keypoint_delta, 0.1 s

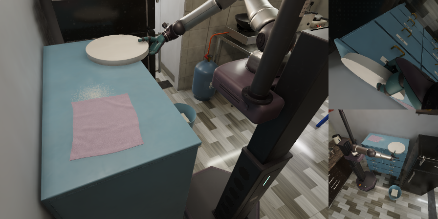R -123 439 1026, -89 -20 -40, -21 98 -3, 27, tips 15 25 124, 21 68 125, 4 66 125, -12 67 122, -28 68 109. Camera 1575, 1 66 75, 100 -2 0

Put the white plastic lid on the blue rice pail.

R498501499501498503501483502t500504500i500496500m500495500r500495500l500495500
